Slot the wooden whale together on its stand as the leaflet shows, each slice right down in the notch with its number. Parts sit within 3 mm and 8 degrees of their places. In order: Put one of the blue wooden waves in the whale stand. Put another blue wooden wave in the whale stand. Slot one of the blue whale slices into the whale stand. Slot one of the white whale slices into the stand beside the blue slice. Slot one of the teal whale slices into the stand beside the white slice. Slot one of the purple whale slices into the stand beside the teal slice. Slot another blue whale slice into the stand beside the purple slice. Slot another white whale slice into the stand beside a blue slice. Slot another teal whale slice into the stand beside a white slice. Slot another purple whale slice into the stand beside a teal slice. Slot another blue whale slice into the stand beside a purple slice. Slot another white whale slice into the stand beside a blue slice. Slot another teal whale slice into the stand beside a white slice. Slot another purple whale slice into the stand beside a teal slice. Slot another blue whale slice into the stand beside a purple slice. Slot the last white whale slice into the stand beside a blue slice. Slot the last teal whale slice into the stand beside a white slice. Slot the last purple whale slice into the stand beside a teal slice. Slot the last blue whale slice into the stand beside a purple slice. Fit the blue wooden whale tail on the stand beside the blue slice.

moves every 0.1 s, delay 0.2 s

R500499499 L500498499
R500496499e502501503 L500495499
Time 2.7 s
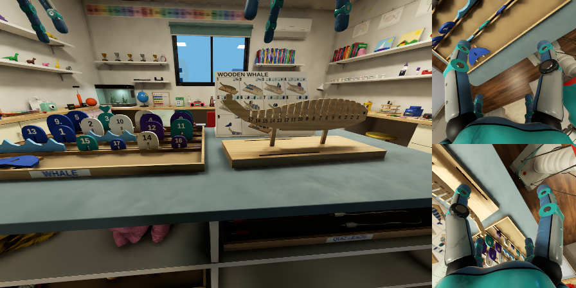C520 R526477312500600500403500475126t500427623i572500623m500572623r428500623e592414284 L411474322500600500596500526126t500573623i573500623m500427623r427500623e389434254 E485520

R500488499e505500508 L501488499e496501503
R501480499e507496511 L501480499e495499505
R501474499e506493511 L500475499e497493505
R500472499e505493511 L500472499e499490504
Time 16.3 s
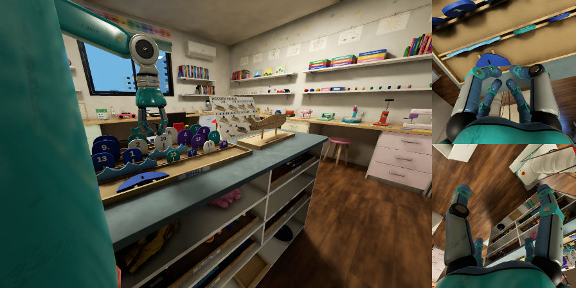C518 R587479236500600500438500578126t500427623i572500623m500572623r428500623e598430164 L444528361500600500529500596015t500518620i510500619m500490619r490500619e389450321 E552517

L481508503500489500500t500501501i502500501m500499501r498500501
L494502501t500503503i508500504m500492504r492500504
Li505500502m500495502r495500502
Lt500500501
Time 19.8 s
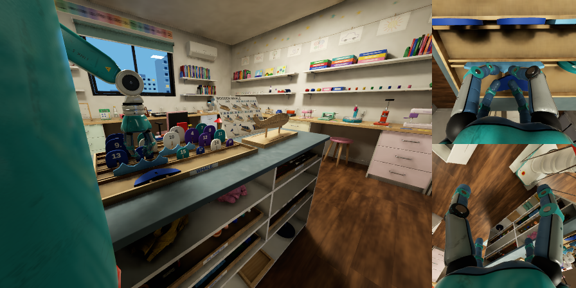C518 R587479236500600500438500578126t500427623i572500623m500572623r428500623e598430164 L434547363500600499511501599024t500519623i519500623m500481623r481500623e391451324 E552517

L500508500t500496499i494500498m500506498r506500498
Lt500501501i501500501m500499501r499500501
hold
Lt500497501i498500501m500502501r502500501
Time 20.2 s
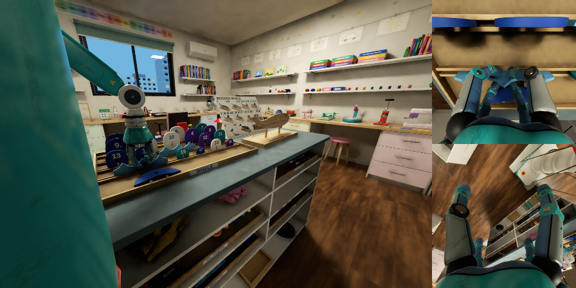C518 R587479236500600500438500578126t500427623i572500623m500572623r428500623e598430164 L434554363500600500511500599016t500515623i515500622m500486622r485500622e393452327 E552517

Lt500495500i496500500m500504500r504500500
Lt500494500i495500500m500505500r505500500
Lt500494500i495500500m500505500r505500500
Lt500500499i495500500m500501500r501500500
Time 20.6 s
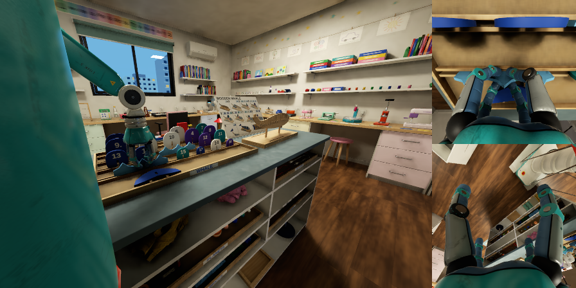C518 R587479236500600500438500578126t500427623i572500623m500572623r428500623e598430164 L434554363500600500511500599012t500513623i513500623m500487623r487500623e393452327 E552517

Lt500495497i493500496m500507496r507500496
Lt500487492i482500489m500519488r519500488
Lt500479486i473500479m500528479r528500479
Lt500479486i472500478m500530478r529500478
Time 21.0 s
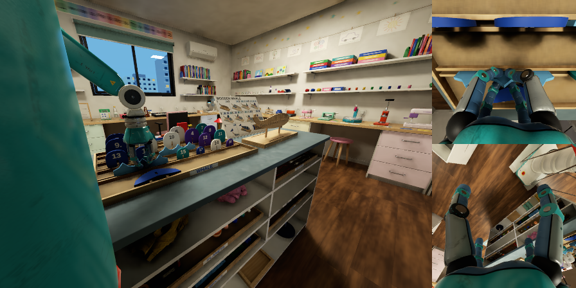C518 R587479236500600500438500578126t500427623i572500623m500572623r428500623e598430164 L434553363500600500511500599009t500511623i510500623m500489623r489500623e393452327 E552517

Lm500529478
hold
hold
L499488500
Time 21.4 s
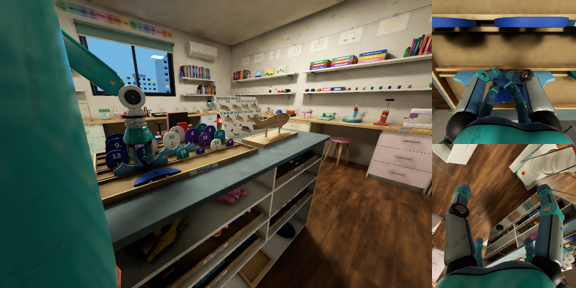C518 R587479236500600500438500578126t500427623i572500623m500572623r428500623e598430164 L434554363500600500511500599005t500509622i509500622m500490622r490500622e393452327 E552517

L500475500
L500460500500499499500e486495480
L503451503499499498500e487497481
L516450514497499497500e498501498
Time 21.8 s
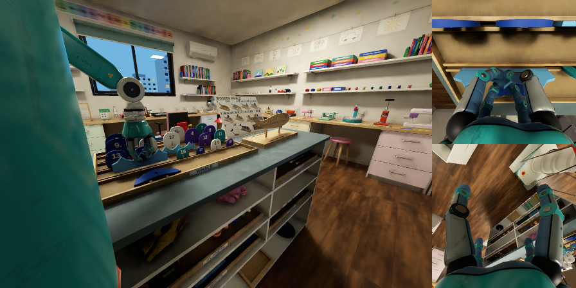C518 R587479236500600500438500578126t500427623i572500623m500572623r428500623e598430164 L434544363500600500510500599005t500509622i509500622m500490622r490500622e390451322 E552517

L529456526496499497500e512505518
L540465535495499497500
L544471538495499497500
L546473539496499496500
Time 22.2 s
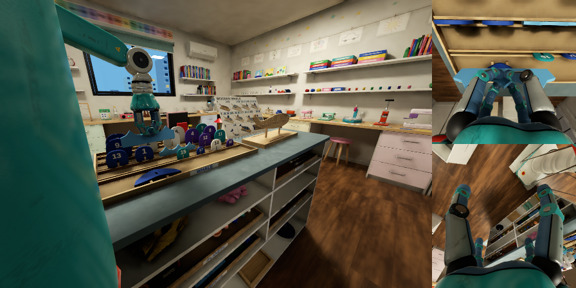C518 R587479236500600500438500578126t500427623i572500623m500572623r428500623e598430164 L445526373505600494509505599005t500509622i509500622m500490622r490500622e393452327 E552517

L545474539496499496500
L545474539496499497500
L544475537497499497500
L537479532497499497500
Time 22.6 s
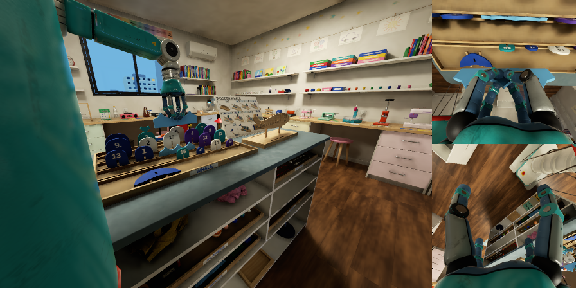C518 R587478236500600500438500578126t500427623i572500623m500572623r428500623e598430164 L465514390510599488508512599005t500509622i509500622m500490622r490500622e412456343 E552517

L528483525498499498500e542503516
L515490514499499499500e525499507
hold
hold
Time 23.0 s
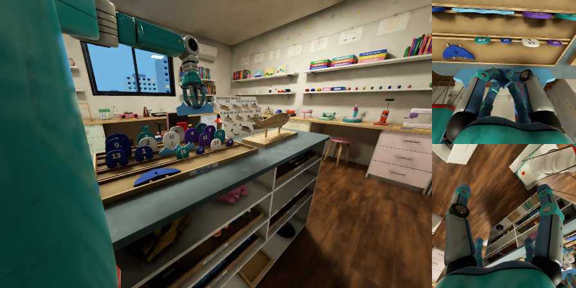C518 R587479236500600500438500578126t500427623i572500623m500572623r428500623e598430164 L477508401514598484507515599005t500509622i509500622m500490622r490500622e428458350 E552517

hold
hold
hold
hold
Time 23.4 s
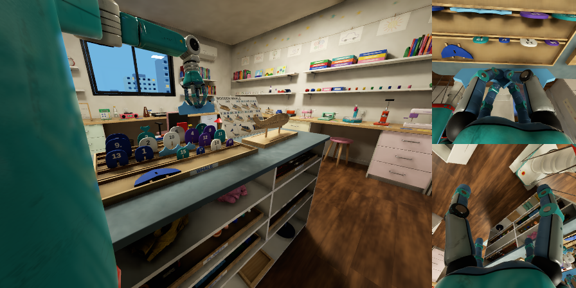C518 R587479236500600500438500578126t500427623i572500623m500572623r428500623e598430164 L477508401514598484507515599005t500509622i509500622m500490622r490500622e429458350 E552517

L498498500
hold
hold
hold
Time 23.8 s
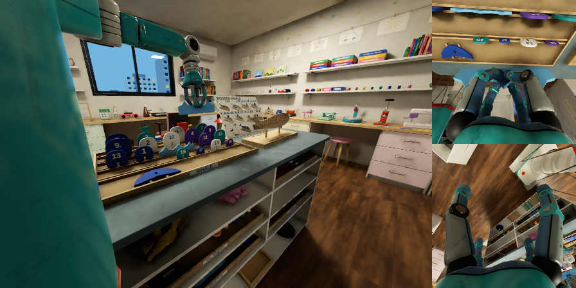C518 R587479236500600500438500578126t500427623i572500623m500572623r428500623e598430164 L477508401514598484507515599005t500509622i509500622m500490622r490500622e428458350 E552517

B503500501
B512500504
B525500508
B537501513
B548501517
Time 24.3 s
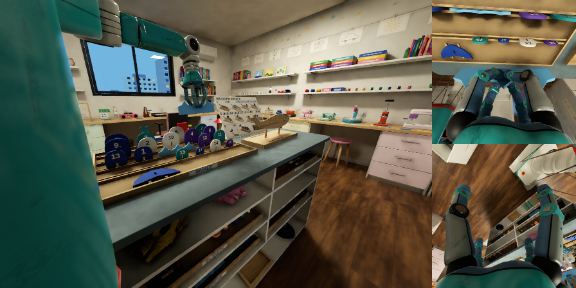C518 R587478236501600500438500578126t500427623i572500623m500572623r428500623e601430166 L477507401514598485507515599005t500509622i509500622m500490622r490500622e430458352 E552517

Lt500481488i472499478m499529478r528499479 B556501518
B560501519
B562502518
B562503516
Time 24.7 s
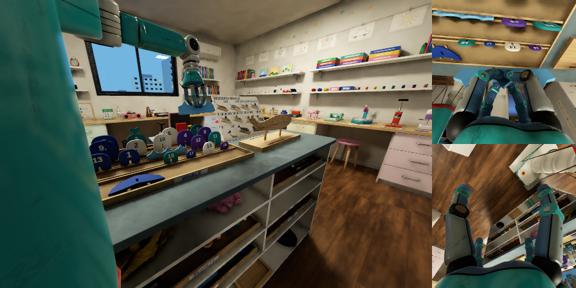C518 R587479236500600500438500578126t500427623i572500623m500572623r428500623e601430167 L477508401514598484507515599005t500509622i509500622m500490622r490500622e430458352 E552517

B557503511
B549503506
B538504502
B525504497
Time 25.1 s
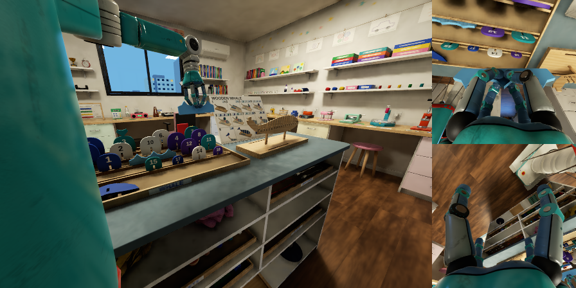C518 R587479236500600500438500578126t500427623i572500623m500572623r428500623e600429166 L477508401513598484507515599005t500509622i509500622m500490622r490500622e429458351 E552517

B512505488
B509505485
B518504488
B530503485
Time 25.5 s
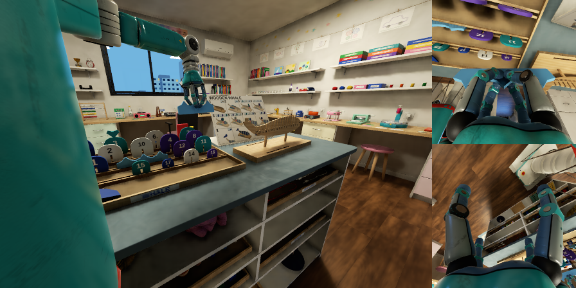C518 R587479236500600500438500578126t500427623i572500623m500572623r428500623e599429164 L477508401514598484507515599005t500509622i509500622m500490622r490500622e429458350 E552517

B541502476
L505501501 B551501469
B557500465
R499498498 B561498464
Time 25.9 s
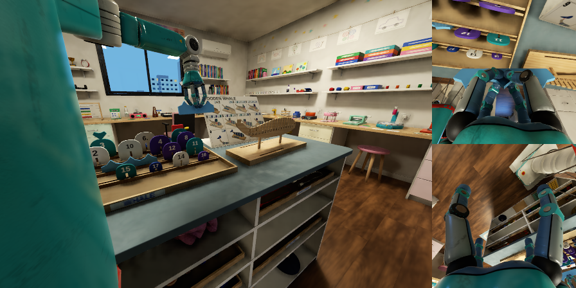C518 R587479236500600500438500578126t500427623i572500623m500572623r428500623e600430165 L477508401514598484507515599005t500509622i509500622m500490622r490500622e432458352 E552517

B563497467
Lt500481487i472499477m499529478r528499479 B559496472
Li472499477m499529478r528499479 B553495477
Li472499477m499529478r528499479 B544495485
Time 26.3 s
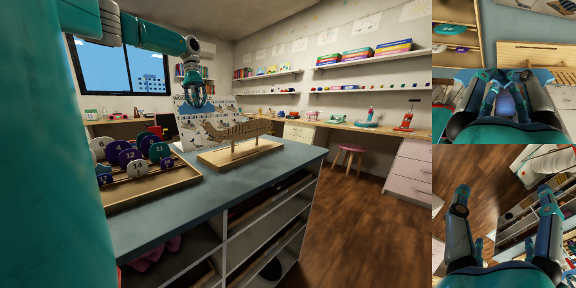C518 R587479236500600500438500578126t500427623i572500623m500572623r428500623e600430164 L477508401513598484507515599005t500509622i509500622m500490622r490500622e432458353 E552517

R497498498 L496497498i472499477m499529478r528499479 B532494497
Li472499477m499529478r528499479 B519493505
Li472499477m499529478r528499479
Li472499477m499529478r528499479
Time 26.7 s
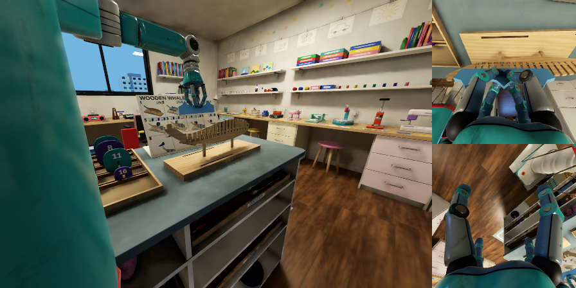C518 R587479236500600500438500578126t500427623i572500623m500572623r428500623e598429164 L477508401513598484507515599005t500509622i509500622m500490622r490500622e428458350 E552517

Li472499477m499529478r528499479
Li472499477m499529478r528499479
Li472499477m499529478r528499479
Li472499477m499529478r528499479
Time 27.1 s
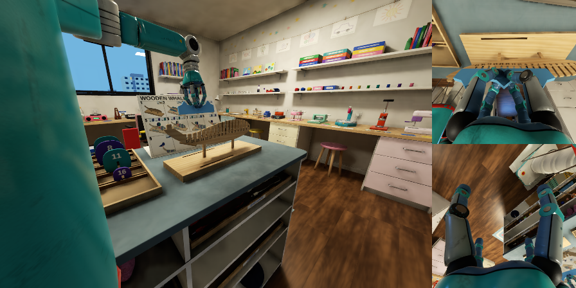C518 R587479236500600500438500578126t500427623i572500623m500572623r428500623e599430164 L477508401514598484507515599005t500509622i509500622m500490622r490500622e429458350 E552517

Li472499477m499529478r528499479
Li472499477m498529478r528499479
R500499500 Li472499477m498529478r528499479
Li472499477m498529478r528499479
